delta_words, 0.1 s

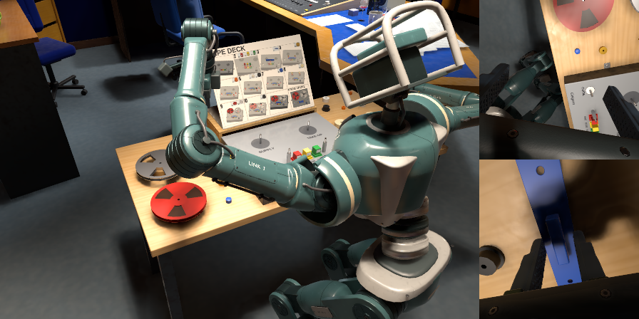R 616 809 1269, 0 100 -1, 96 0 29, 33. L -99 464 838, 0 100 -1, 0 1 100, 110. Base. Camera 838, -1 59 81, 100 2 0

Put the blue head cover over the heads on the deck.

R left 1 down 9 tipaway 0 L right 0 B500500500
